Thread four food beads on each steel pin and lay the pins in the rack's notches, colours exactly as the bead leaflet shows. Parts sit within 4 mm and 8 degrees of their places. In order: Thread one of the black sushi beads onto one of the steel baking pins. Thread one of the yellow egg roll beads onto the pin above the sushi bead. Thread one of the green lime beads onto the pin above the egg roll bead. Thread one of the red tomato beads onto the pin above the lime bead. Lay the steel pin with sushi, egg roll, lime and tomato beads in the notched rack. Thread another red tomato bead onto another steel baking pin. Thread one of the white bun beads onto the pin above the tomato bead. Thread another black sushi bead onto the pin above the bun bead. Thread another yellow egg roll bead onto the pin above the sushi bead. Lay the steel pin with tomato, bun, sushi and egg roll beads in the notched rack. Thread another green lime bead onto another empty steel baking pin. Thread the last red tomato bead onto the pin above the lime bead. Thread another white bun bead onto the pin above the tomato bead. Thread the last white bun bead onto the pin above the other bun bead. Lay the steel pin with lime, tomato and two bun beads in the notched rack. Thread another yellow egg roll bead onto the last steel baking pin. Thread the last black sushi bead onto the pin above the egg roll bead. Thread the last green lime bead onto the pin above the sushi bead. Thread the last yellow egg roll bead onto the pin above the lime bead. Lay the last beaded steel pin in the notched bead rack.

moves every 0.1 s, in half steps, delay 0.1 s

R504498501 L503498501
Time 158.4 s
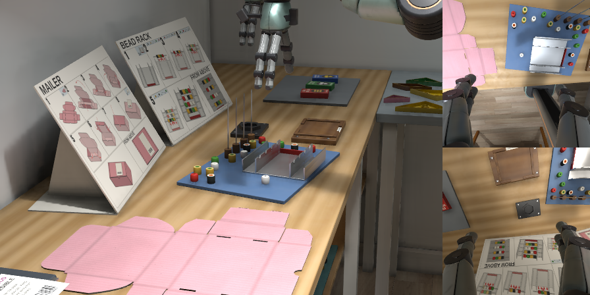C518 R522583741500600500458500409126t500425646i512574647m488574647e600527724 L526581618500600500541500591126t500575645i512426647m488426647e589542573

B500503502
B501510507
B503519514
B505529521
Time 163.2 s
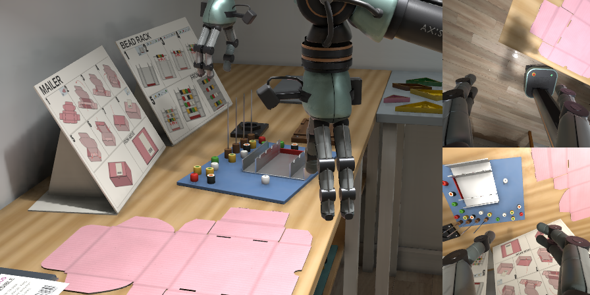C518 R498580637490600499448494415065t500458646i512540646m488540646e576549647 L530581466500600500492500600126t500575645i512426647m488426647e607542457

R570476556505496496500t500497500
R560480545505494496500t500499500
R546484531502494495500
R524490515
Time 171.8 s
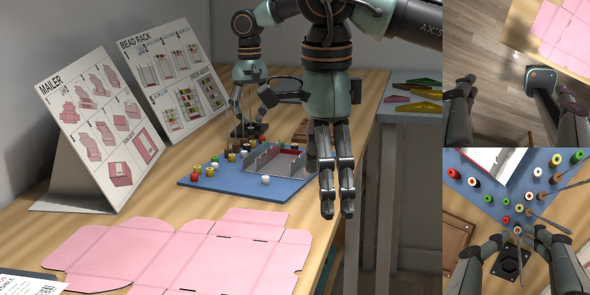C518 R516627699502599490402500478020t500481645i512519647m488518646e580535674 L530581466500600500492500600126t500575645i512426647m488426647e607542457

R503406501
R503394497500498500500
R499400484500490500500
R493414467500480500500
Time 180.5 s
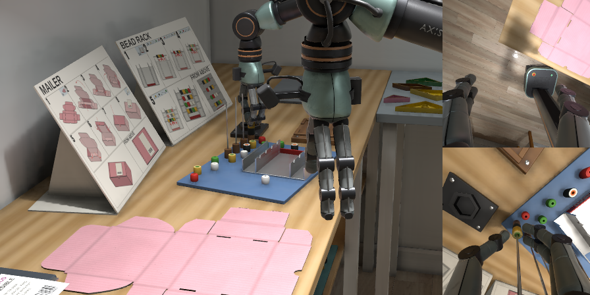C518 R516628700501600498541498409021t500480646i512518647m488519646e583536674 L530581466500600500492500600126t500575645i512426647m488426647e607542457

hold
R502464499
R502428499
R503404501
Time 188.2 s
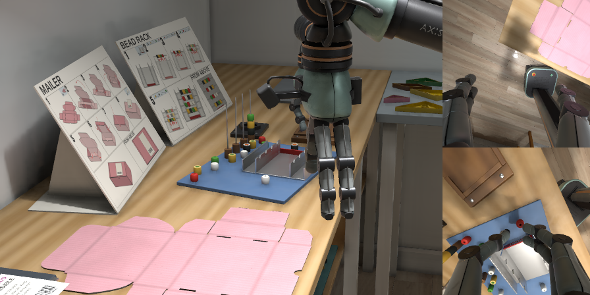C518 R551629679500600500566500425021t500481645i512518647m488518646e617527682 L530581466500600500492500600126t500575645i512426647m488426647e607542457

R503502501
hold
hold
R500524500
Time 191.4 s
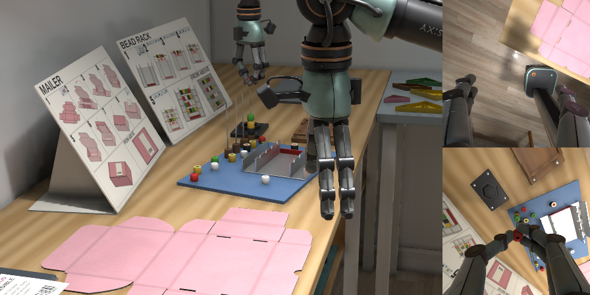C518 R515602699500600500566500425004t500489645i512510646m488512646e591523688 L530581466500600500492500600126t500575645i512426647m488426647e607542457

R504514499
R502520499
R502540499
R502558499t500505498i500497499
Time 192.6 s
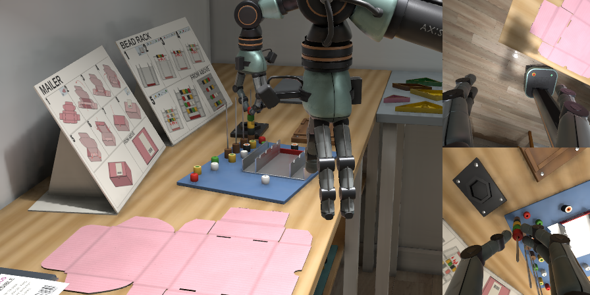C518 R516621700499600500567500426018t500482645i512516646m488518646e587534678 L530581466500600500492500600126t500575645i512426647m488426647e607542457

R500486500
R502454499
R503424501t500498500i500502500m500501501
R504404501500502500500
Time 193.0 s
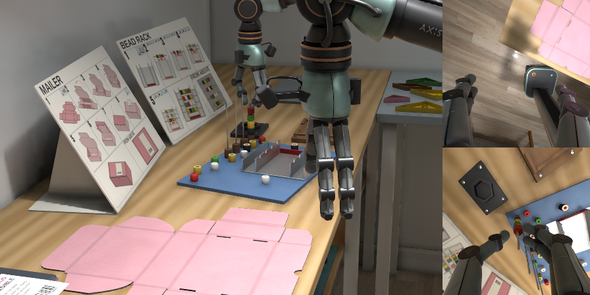C518 R515617700499600500567501426021t500480645i512518646m488519646e589532680 L530581466501600500492500600126t500575645i512426647m488426647e607542457

R509414495510502499500t500499500
R515452489534504495500
R518488485553508495500
R518506483558506495500
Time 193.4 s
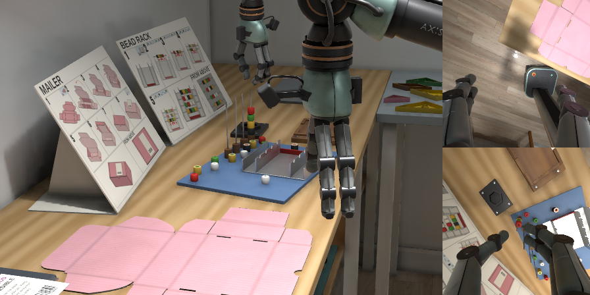C518 R518601699501598517565512425024t500479645i512520646m488520647e594523688 L530581466500600500492500600126t500575645i512426647m488426647e607542457

R514512485558502495500
R514516487556498496500
R517520488555496494500
R516520490555492494500
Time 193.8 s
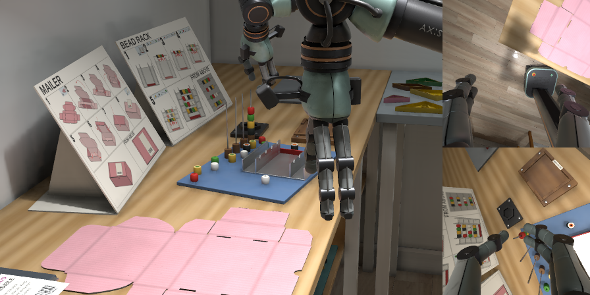C518 R521603697504583556565540436024t500479645i512520646m488520647e596540672 L530581466500600500492500600126t500575645i512426647m488426647e607542457

R515522489555488494500
R517526488557480493500
R518530490560474490500
R520534489559466488500
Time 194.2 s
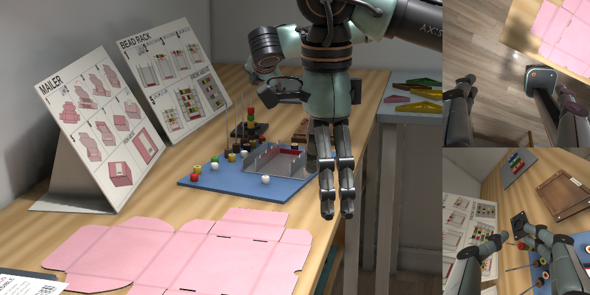C518 R524608696500553585573558464024t500479645i512520646m488520647e599552651 L530581466500600500492500600126t500575645i512426647m488426647e607542457

R520536489558458484500
R520536491555452481500
R519538494550446479500
R518538496543442477500
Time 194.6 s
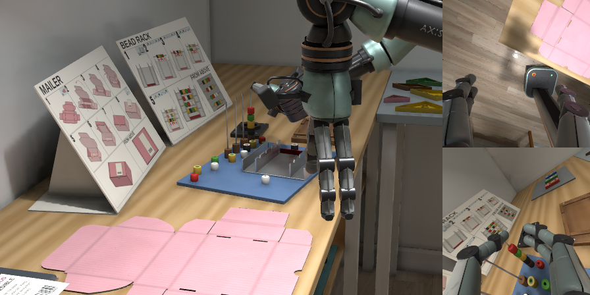C518 R527614694475516596584553513024t500479645i512520646m488520647e603555637 L530581466500600500492500600126t500575645i512426647m488426647e607542457

R516534497537440473500
R515534499532438470500
R510530503525438468500
R504528507522438465500
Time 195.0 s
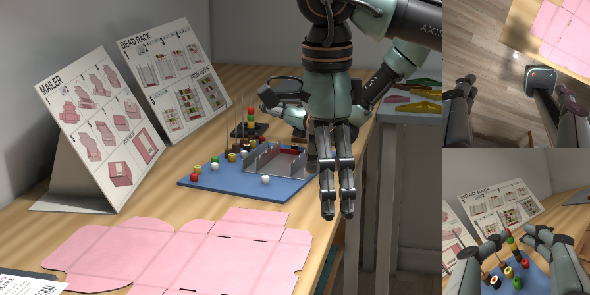C518 R529621693437502577575527561024t500479645i512520646m488520647e608555639 L530581466500600500492500600126t500575645i512426647m488426647e607542457

R499526509517438463500
R491524511512448466500
R484522514507462477500
R482516510504478486500
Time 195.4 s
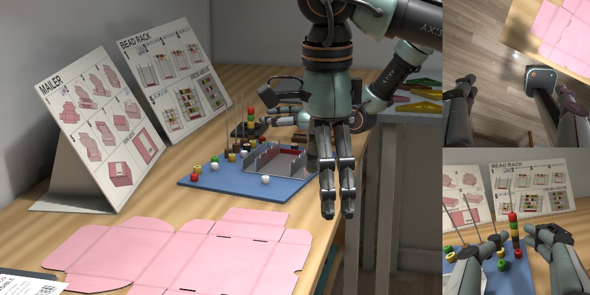C518 R527627694413514547547502588024t500479645i512520646m488520647e614551650 L530581466500600500492500600126t500575645i512426647m488426647e607542457

R489506504
hold
R502496499500500500500
hold
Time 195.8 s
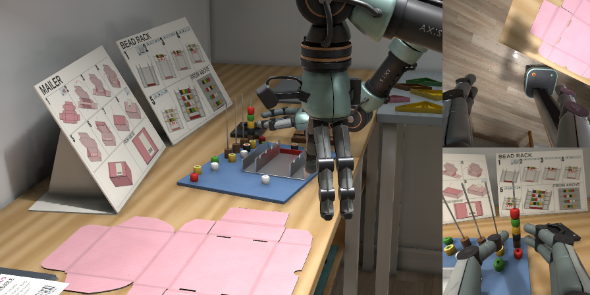C518 R525629695410517541542500591024t500479645i512520646m488520647e611550652 L530581466500600500492500600126t500575645i512426647m488426647e607542457

R503498501
hold
R499500503
R482510508
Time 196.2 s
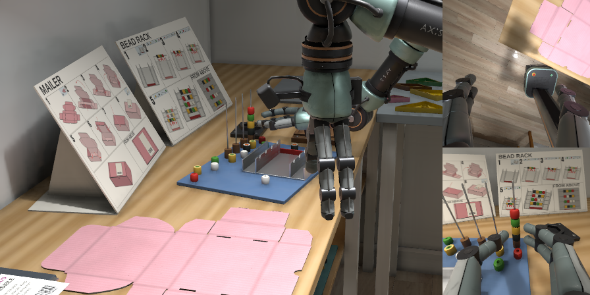C518 R525629695410517541542500591024t500479645i512520646m488520647e612550652 L530581466500600500492500600126t500575645i512426647m488426647e607542457

R463520517
R465520514
R476512510t500504500i500496500m500495500
R491506505t500505500i500495500m500494500
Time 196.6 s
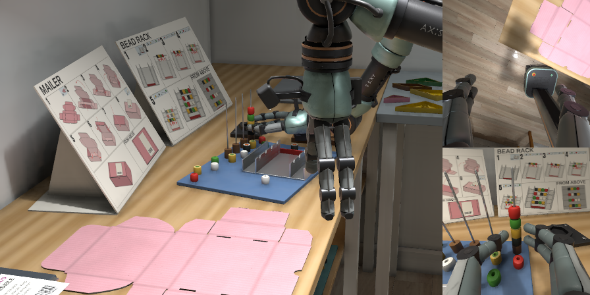C518 R518633698410517541541500591024t500479645i512520646m488520647e599552651 L530581466500600500492500600126t500575645i512426647m488426647e607542457

hold
Rt500505500i500495500m500494500
Rt500500501i500495500m500494499
R500498500t500499500i500498500m500499499
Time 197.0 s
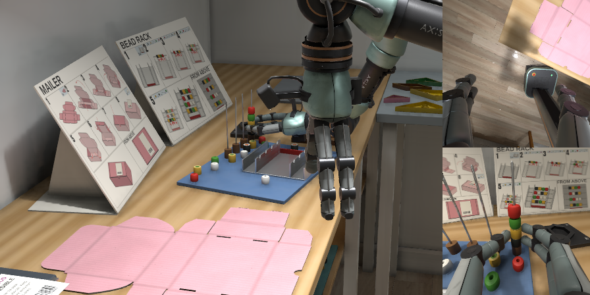C518 R518633699410517541542500591014t500484646i512515647m488514647e594552650 L530581466500600500492500600126t500575645i512426647m488426647e607542457

Rt500504498i500499499m500497498
R500498500500498500500t500509496i500498498m500495498
R502496499t500511496i500495498m500493498
R503486501500500500500t500509497
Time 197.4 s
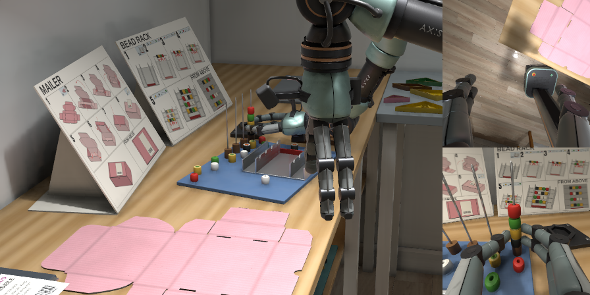C518 R517633698410517540541500591013t500484645i512514646m488514647e594552650 L530581466501600500492500600126t500575645i512426647m488426647e607542457

R503474501m500492497
R504460501i500494498
R504450499497500503500
R510452492487506511500
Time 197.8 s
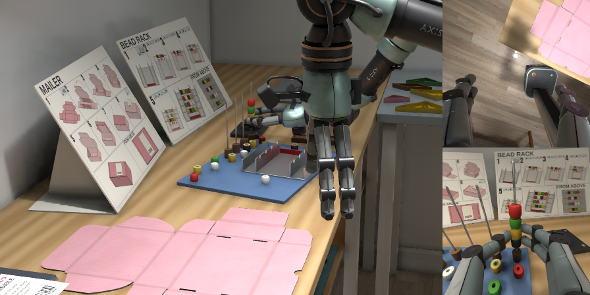C518 R517627699410517541541500591012t500485645i512514646m488514647e605550653 L530581466500600500492500600126t500575645i512426647m488426647e607542457

R517460488476514523500
R518474485465522535500
R518484483456526545500
R516490480452528550500
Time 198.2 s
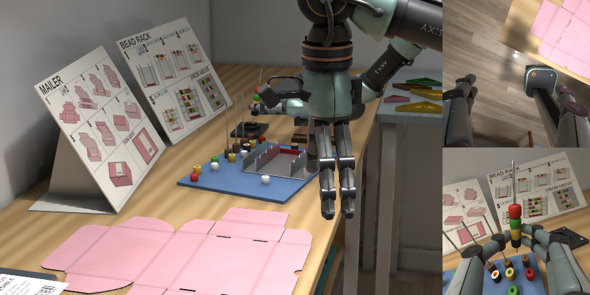C518 R520620697412511547548521585012t500485645i512514646m488514647e615549654 L530581466500600500492500600126t500575645i512426647m488426647e607542457

R516492480454528550500
R514494480454526552500
R516496480455526553500
R514496478455526553500
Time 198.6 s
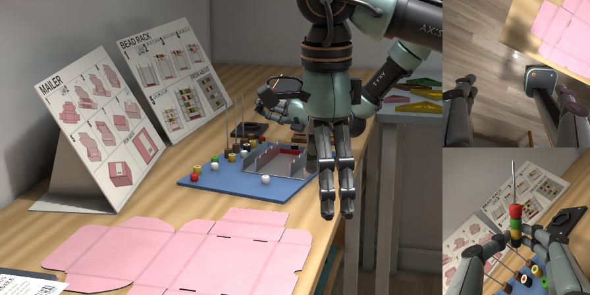C518 R524618693422499562546566559012t500485645i512514646m488514647e612553645 L530581466500600500492500600126t500575645i512426647m488426647e607542457

R513496477456526555500
R513496477457526555500
R514496474459530552500
R516494467460542533500
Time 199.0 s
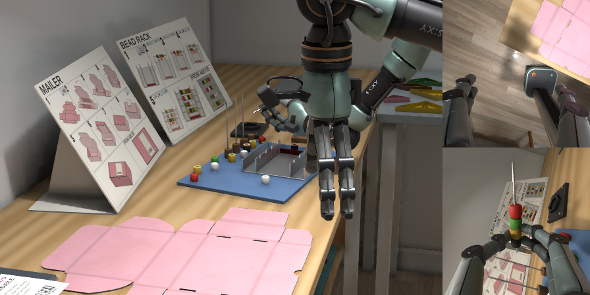C518 R527618688440493580516596520012t500485645i512514646m488514647e607555637 L530581466500600500492500600126t500575645i512426647m488426647e607542457

R516494461462554511500
R514496461460560499500
R509496465457562498500
R505498473456560500500
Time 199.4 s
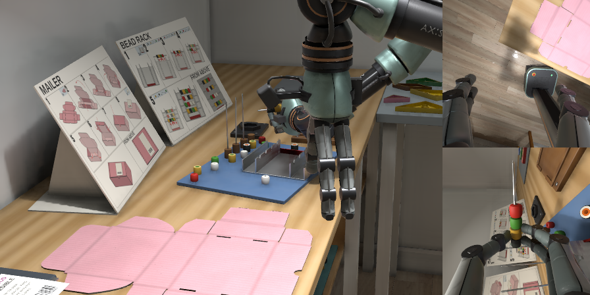C518 R530617681471511595509599491012t500485645i512514646m488514647e606557628 L530581466500600500492500600126t500575645i512426647m488426647e607542457

R502498480455560505500
R501496485456560509500
R502496489458558512500
R504496492458558519500
